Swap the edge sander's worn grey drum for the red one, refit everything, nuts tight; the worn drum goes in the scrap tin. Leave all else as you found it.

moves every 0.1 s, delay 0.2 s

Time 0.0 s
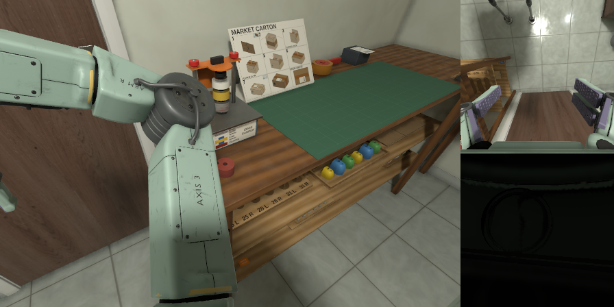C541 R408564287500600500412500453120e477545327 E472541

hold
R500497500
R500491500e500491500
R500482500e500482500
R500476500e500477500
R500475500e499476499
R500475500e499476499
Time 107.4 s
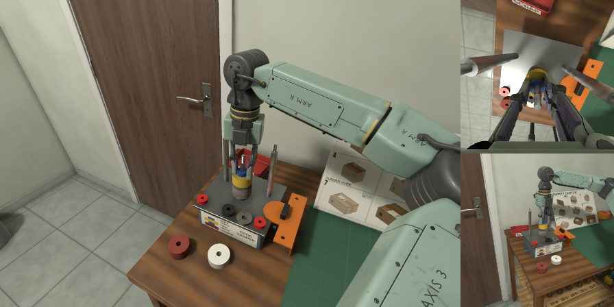C535 R506589361500600500597500475026e569547299 E522535

hold
R500494500
R500487500
R500475500
R500465500e491487501
R500462500e490486502
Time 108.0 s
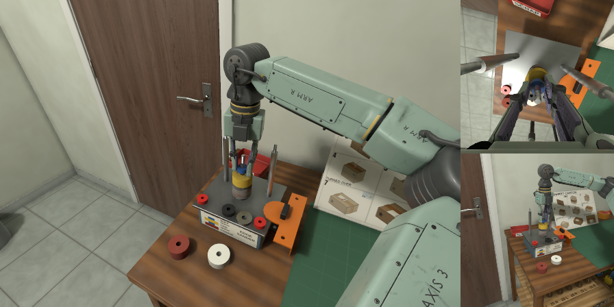C535 R506586361500600500597500475026e568545298 E522535

R501469502
R504481508
R507496514
R512513521
R515526527
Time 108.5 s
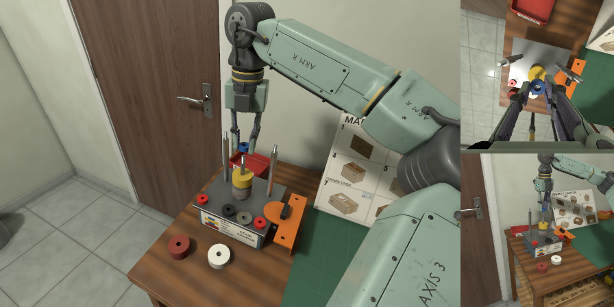C535 R507571363500600500597500475026e564539299 E522535

R514539527
R512549524
R508553516
R505554509
R502546504
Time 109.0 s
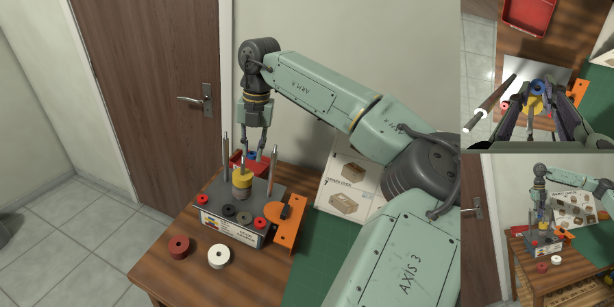C535 R513589376500600500597500475026e564548304 E522535

R500536501
R500522499
R500512499
R500505500
hold
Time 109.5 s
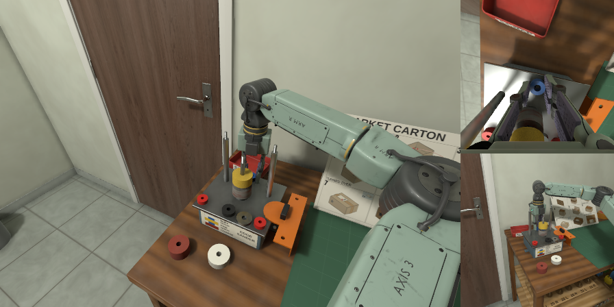C535 R514609377500600500597500475026e568558305 E522535

hold
hold
R500500500500500500514
hold
hold
hold
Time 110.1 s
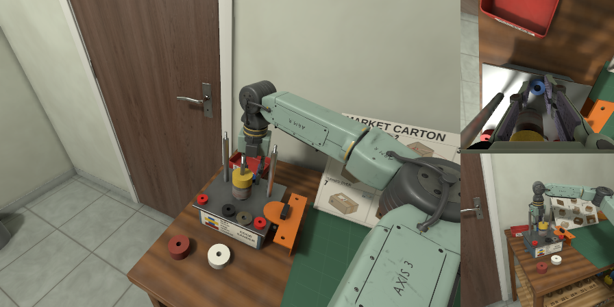C535 R514610377500600500597500475027e568558305 E522535

hold
hold
R500497500500500500528
R500491500
R500481500
R500469500
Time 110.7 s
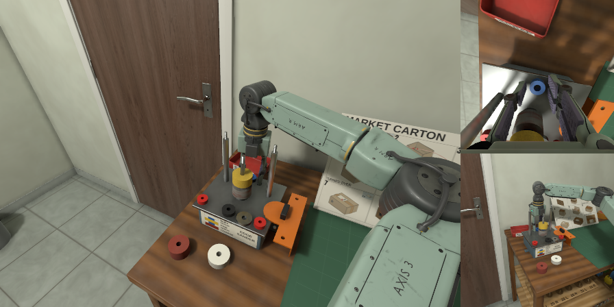C535 R514609377500600500597500475041e568558305 E522535

R500457499500499500500
R499447498
R497443495500498500500e487477501
R494446489499497499500
R490455482499497499500
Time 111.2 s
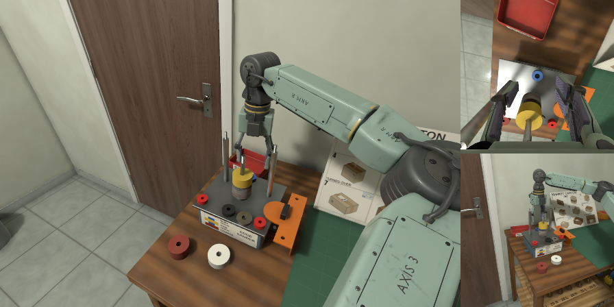C535 R514590377500600501597500476068e565549305 E522535

R487469475500497500500
R487487473500497500500
R488505476499497500500
R490523482499498500500
R493540488500498501500
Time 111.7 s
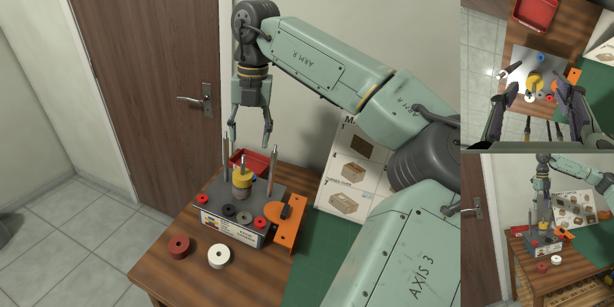C535 R509570367500600501598500481068e563540301 E522535

R497546493
R499544497499499500500
R500536499
R500524500
R500513501500500501477
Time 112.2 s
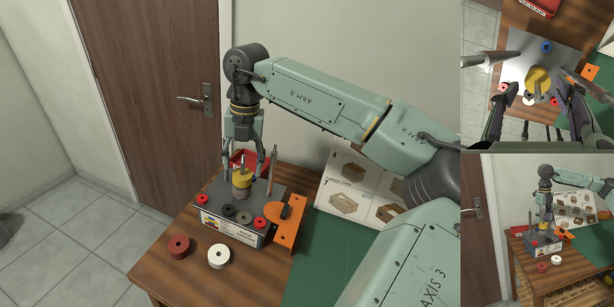C535 R506589361500600500599500484068e569547299 E522535

R500505500
hold
hold
hold
hold
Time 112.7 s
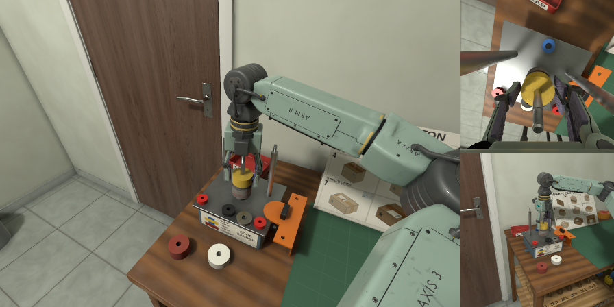C535 R506596361500600499599500485057e570551300 E522535

hold
hold
R500500500501500500504
hold
R500500500500500500500
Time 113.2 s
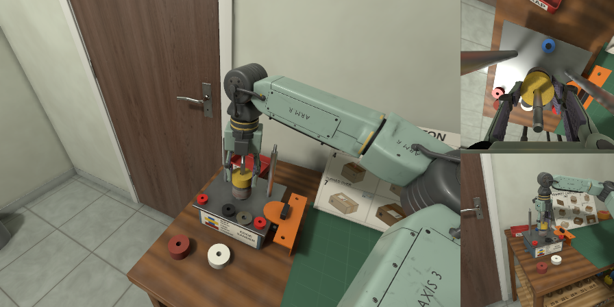C535 R506596361500600500599500485052e570551300 E522535

hold
hold
hold
hold
R500494500
R500485500
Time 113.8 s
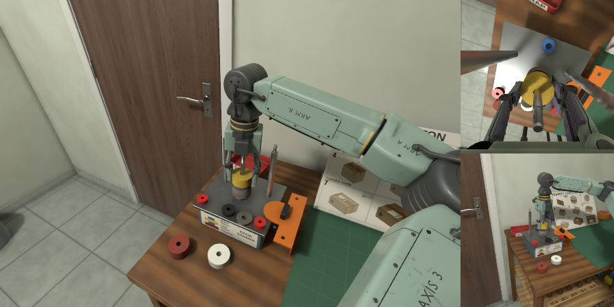C535 R506596361500600500599500485052e570551299 E522535

R500472500
R500461500
R500449500
R500444499e486478500
R504449495500498499500
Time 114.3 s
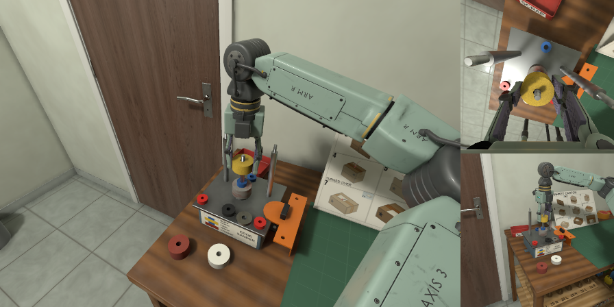C535 R506582361500600500599500485052e568545299 E522535

R508461489500496499500
R515480482500493500500
R520496475500490500500
R526514468499488500500
R530526463499486500500
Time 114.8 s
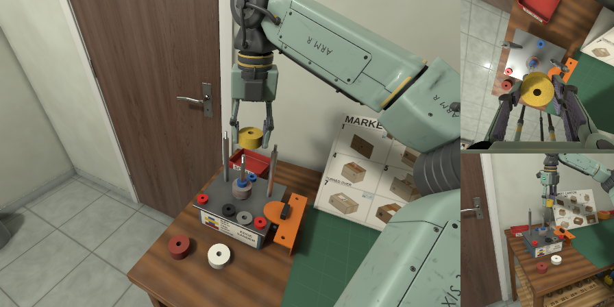C535 R510562355500600501600500493052e566537295 E522535

R532533461499485500500e534519457
R533536461499484500500e531518452
R532537463499485500500e526516449
R533540464499485500500e522514445
R532542468499487500500e517516448
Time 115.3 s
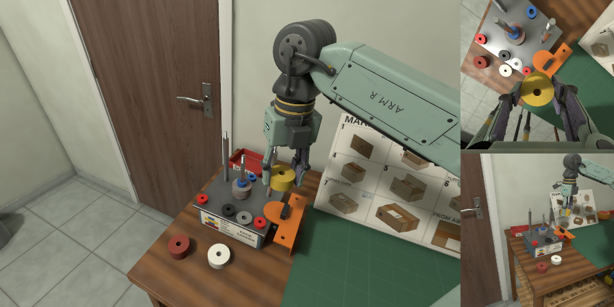C535 R527578335500600501598500520052e583546276 E522535

R531545472499488500500e513517451
R526551478500490500500e509518457
R520554484500492500500e508523468
R513557489500495500500e507529481
R508556493500497500500e506530489
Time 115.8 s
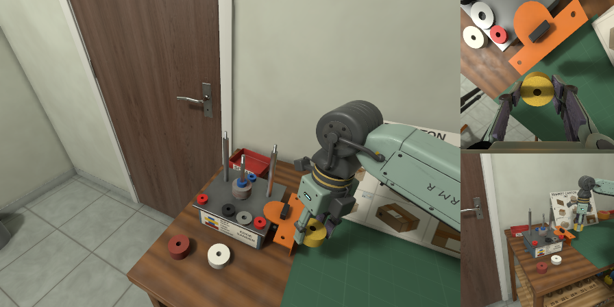C535 R542603321500600500591500541052e592556249 E522535

R504547497e505525493
R502536499
R501524499500500499500
R500514499
R500505500
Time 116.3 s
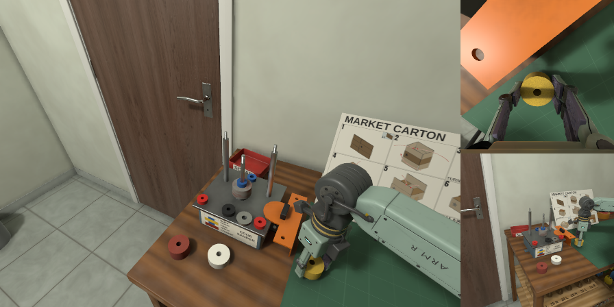C535 R546628318500600500590500544052e595570242 E522535

hold
hold
R500500500500500500514
hold
hold
hold
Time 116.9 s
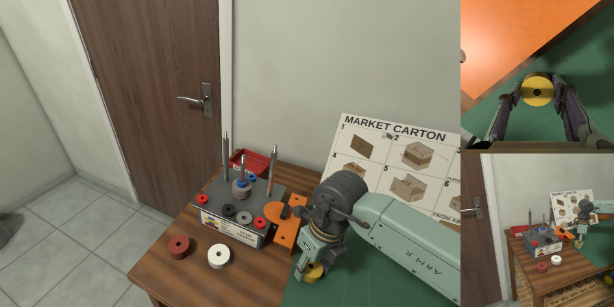C535 R546630318500600500590500544052e595571242 E522535

hold
hold
R500499500
R500493500
R500484500
R499470501
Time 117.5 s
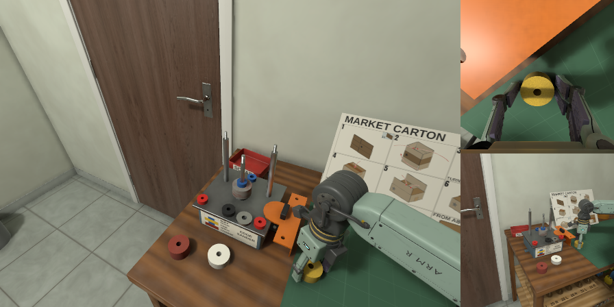C535 R546630318500600500590500544066e595571242 E522535

R498457503500500500476
R493447508500501500500
R488441513500503500500
R482442520500504500500
R476446526500505501500
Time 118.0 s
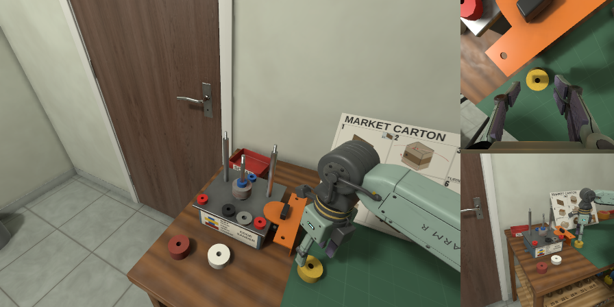C535 R544612319500600500590499544059e594562245 E522535

R471451532499506501500
R467457536499507500500
R465460538500508500500
R464461539501508500500e474483552
R464468540501509500500e472491553
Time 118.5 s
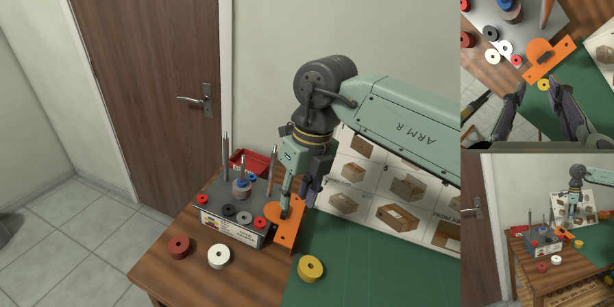C535 R531584334500600499594500535042e585542264 E522535

R464477540500509500500e470494551
R468493535501509500500e475503544
R473512529501509500500e482508533
R482534522501508500500e492513522
R488549515501507500500
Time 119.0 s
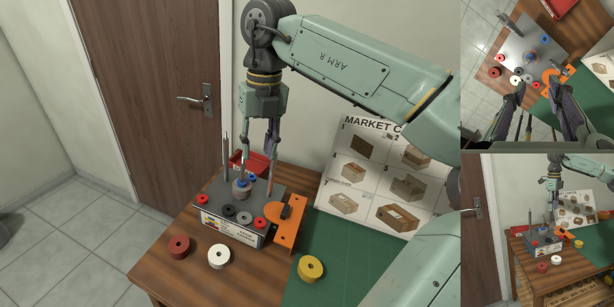C535 R512570354500600499598500520042e569537290 E522535

R494554507501506500500
R497551503501504500500
R500535501500502501500
R501522499500501501481
R500510499
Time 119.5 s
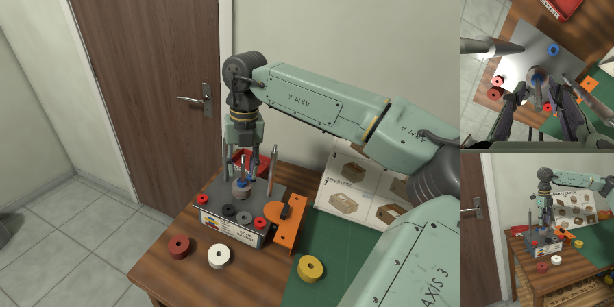C535 R505593361501600500600499508042e569545298 E522535

R500503500
hold
hold
hold
hold
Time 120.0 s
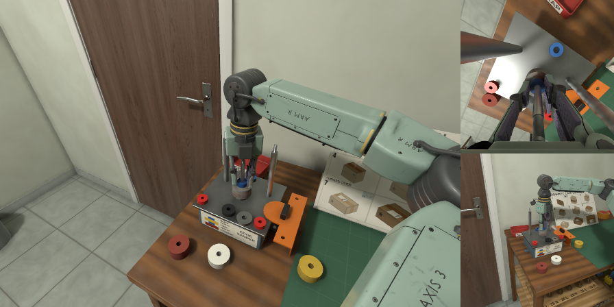C535 R506599361500600500600500507026e570548298 E522535

hold
R500495500500499500500
R500487500500497500500
R500474500500494500500
R500462500500492500500
R500454500500490500500
R499452500500488500500
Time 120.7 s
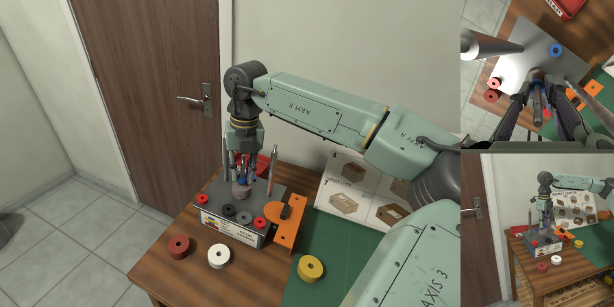C535 R506593361500600500599500511026e569546298 E522535

R499458499500489500500
R498470498500492499500
R494487496500492499500
R488501493500490500500
R480516489499485500500
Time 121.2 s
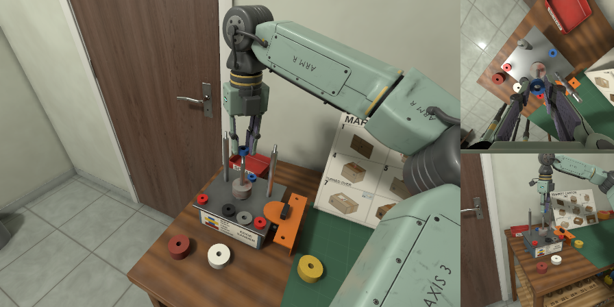C535 R505571360500600500596500529026e564538298 E522535

R474527485499480500500
R472539483500475500500
R474546484500473500500
R479552488500473500500
R486552492500476501500
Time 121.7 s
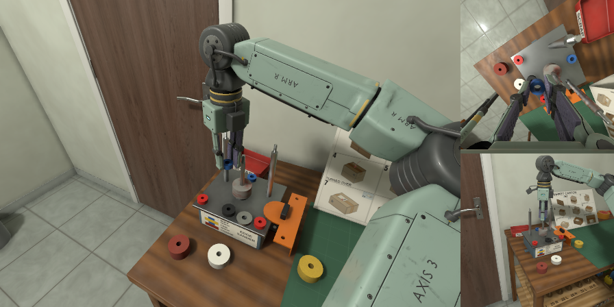C535 R494581354501600500582500558026e564543302 E522535

R492545495500480501500
R496536497500485501500
R499524499500492500500e503517504
R500513500500497500500
R500505500
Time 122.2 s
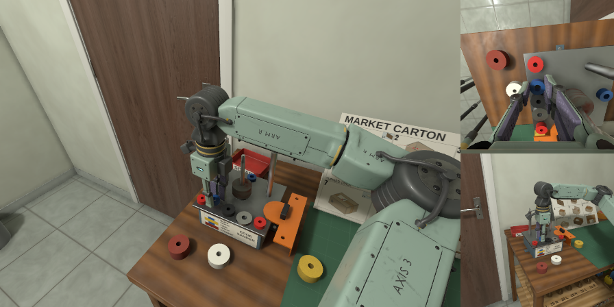C535 R487606349500600500551500586026e566557307 E522535

hold
hold
R500500500500500500514
hold
hold
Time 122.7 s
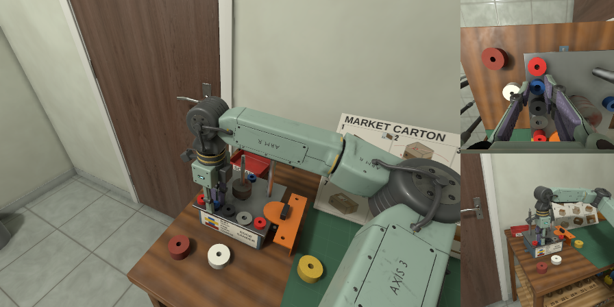C535 R487609349500600500549500587026e567560308 E522535

hold
hold
hold
R500497500500501500526
R500491500500503501500
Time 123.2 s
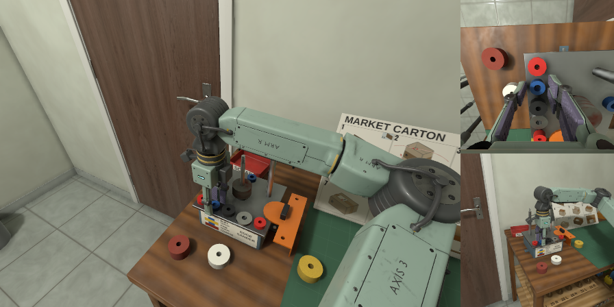C535 R487609349500600500549500587040e567560308 E522535

R500481500501506502500
R501468501502511503500
R502456502503516503500
R505448503504519504500
R512445507505522505500
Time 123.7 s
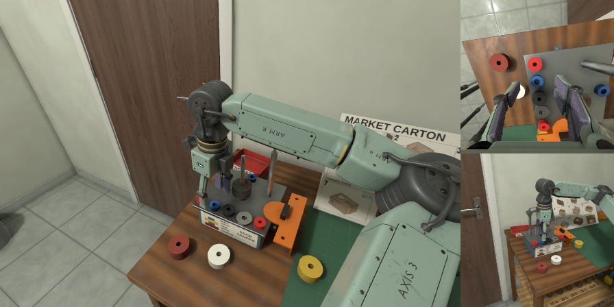C535 R488599350497600502560500580066e567556306 E522535

R520447511505525505500
R525460514505524504500
R528476516506522503500
R526496515506520502500
R522514512505519502500
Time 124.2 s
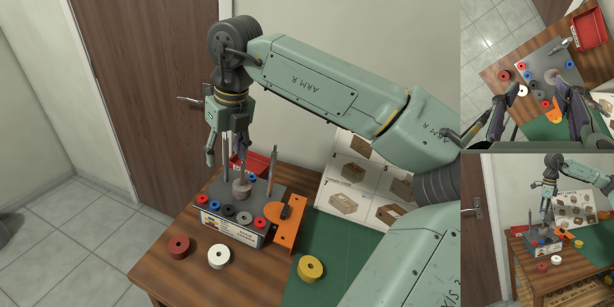C535 R497573355492599514587500549066e569543296 E522535

R516532509505518502500
R509547505505517501500e515518491
R504552502505514501500
R502547501504511501500
R501536500503508500500
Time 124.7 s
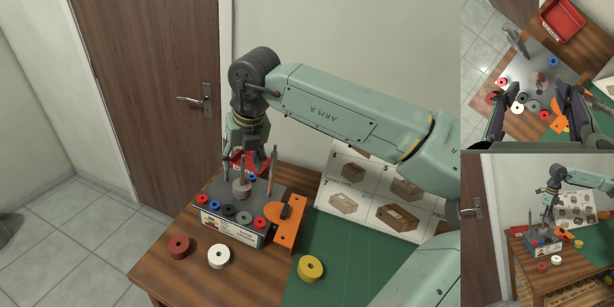C535 R505588360496597526599500517066e576546289 E522535

R500524499501505500500
R499513499500503500479
R500505500
hold
hold
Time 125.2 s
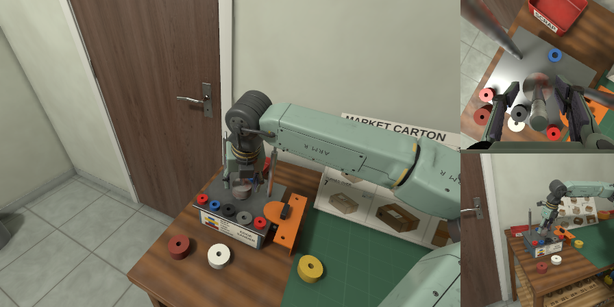C535 R506602360498596529600500505064e579551288 E522535

hold
hold
hold
hold
hold
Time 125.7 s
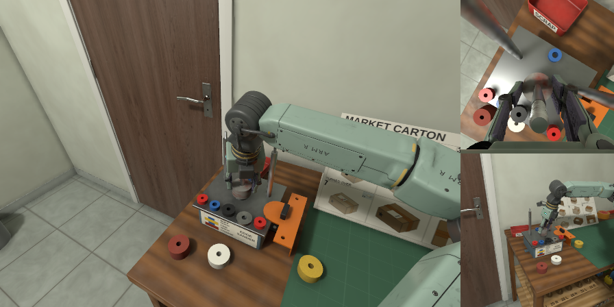C535 R506602360498596529600500506052e579551288 E522535

hold
R500493500
R500484500
R500471500e497491499
R500459500e496498505
R500447501e493494507
R500441501e489482504
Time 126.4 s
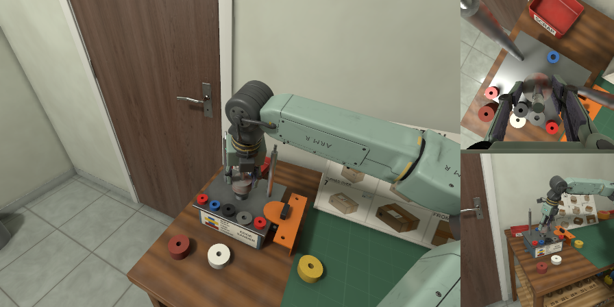C535 R506595360498596529600500505052e578549288 E522535

R500443502e487476502
R500451505
R502469513
R505485521
R507506530
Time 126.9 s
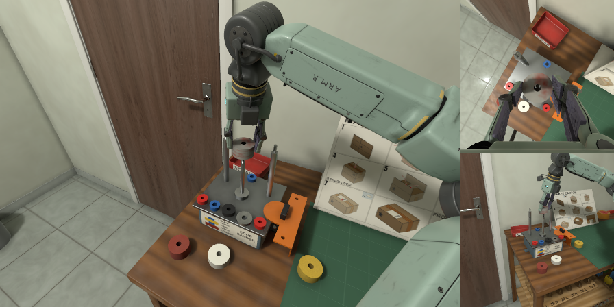C535 R506567361498596529600500506052e572541290 E522535

R508521538
R510531545501500500500
R511534549
R511536552
R511536552
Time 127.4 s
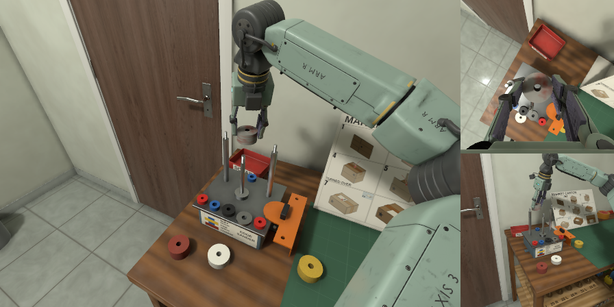C535 R509570378498596528600500506052e568543298 E522535

R511536551
R511537551
R510541547
R509546540
R506547527
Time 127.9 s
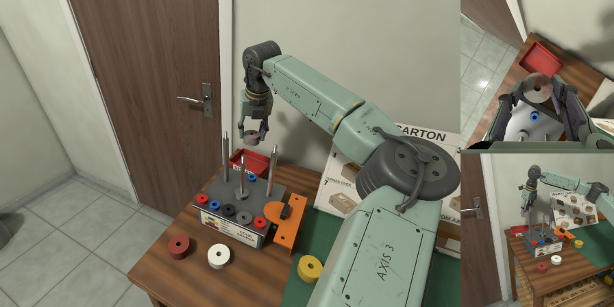C535 R515590406498596528600501506052e559554312 E522535

R503545515
R501534506
R500521501
R500509500
R500503500
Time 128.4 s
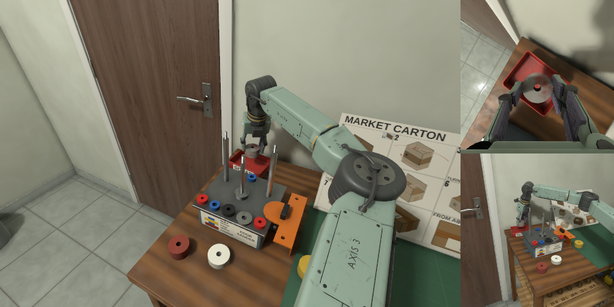C535 R518612418498596529600500506052e555566319 E522535

hold
hold
R498505500
R497512500
R498521501
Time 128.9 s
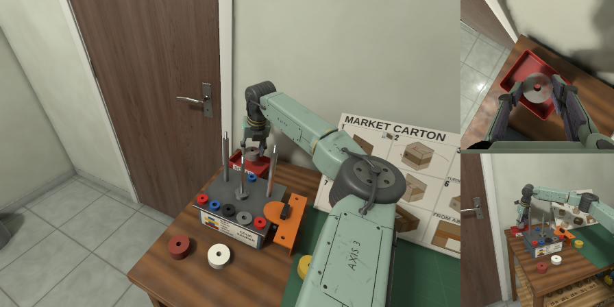C535 R518615419498596529600500506052e555567319 E522535

R499525501
R500520500
R500512500e501510501
R500505500
hold
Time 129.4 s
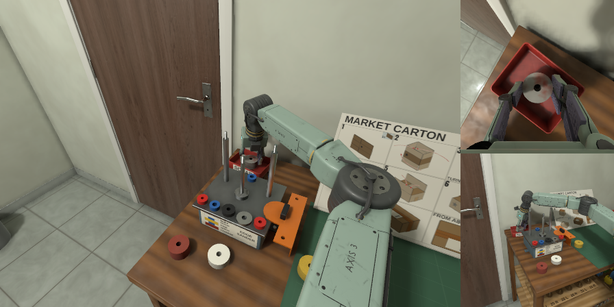C535 R517625419498596529600500506052e556572319 E522535

hold
R500501500500500500510
hold
hold
hold
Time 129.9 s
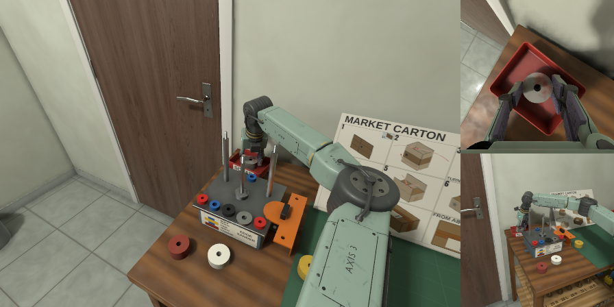C535 R517626419498596529600500506053e556573319 E522535

R500499500500500500504
R500493500
R499486499
R496473497499500500500
R492462494498500500500
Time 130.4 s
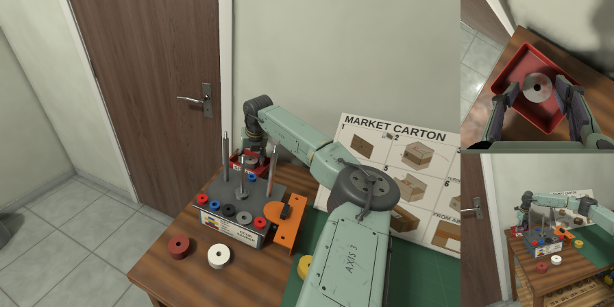C535 R517624419498596529600500506066e556573319 E522535

R483457489497500500500
R472458482496500500500
R461469474496500499500
R454480468495500499500
R449491465495500500500
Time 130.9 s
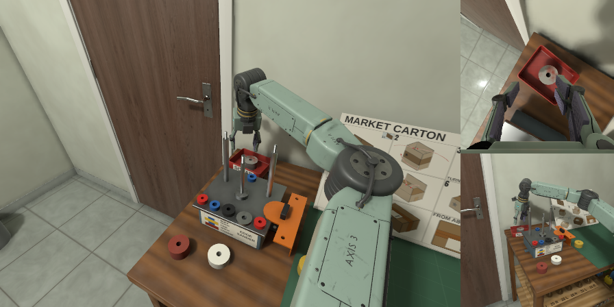C535 R508604412499597525600500505066e552563319 E522535

R449498463496500500500
R453501461496500500500
R454501458495500500500
R458502454495500500500
R461503451495500501500
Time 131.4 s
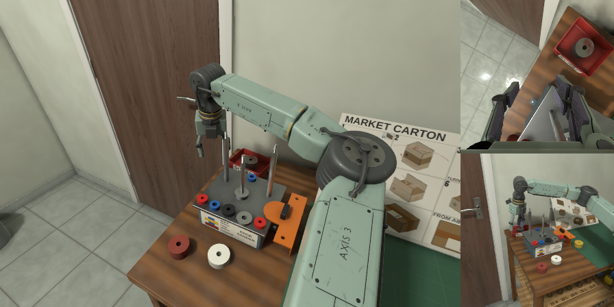C535 R482601392500598518600499505066e548556320 E522535

R467503447495500501500
R474504445495500500500e501499499
R481505440495500500500e505500497
R488505439495500500500e509500495
R497506440495500500500
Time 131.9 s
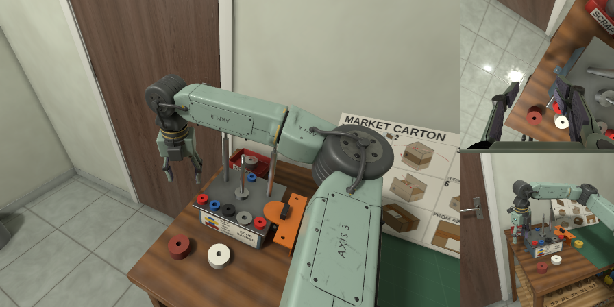C535 R464602364500599511600499505066e546554321 E522535

R502508443495500500500
R505516453495500500500
R505524465496500501500
R504532478496500501500
R501533490496500500500
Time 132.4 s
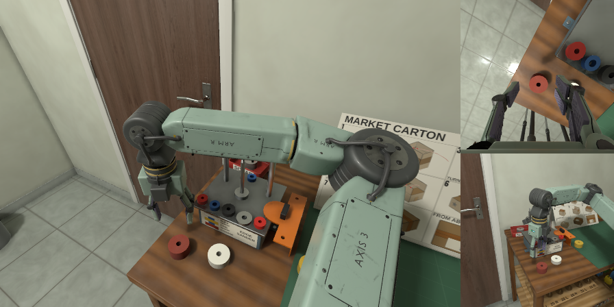C535 R464608336500600504600499505066e552553317 E522535

R500527497
R500518499
R501508499
R500502500
hold
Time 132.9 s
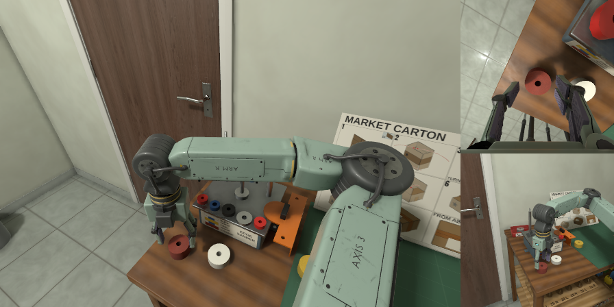C535 R465621331500600500600500506066e554560318 E522535

hold
R500504500
R500508500
R501509500
R501509500500500500479
hold
